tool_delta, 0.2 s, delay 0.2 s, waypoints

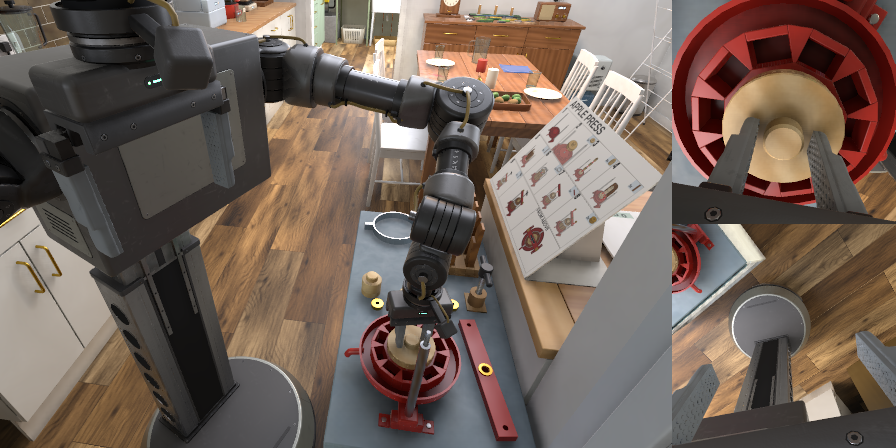R -139 186 279, 0 100 0, -53 0 -85, 110. L 161 640 479, 0 100 -1, -100 0 -9, 40. Base. Camera 1502, 1 60 80, 100 -1 0

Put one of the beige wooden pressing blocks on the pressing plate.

R500499501 L500500480500499500529 B500500500
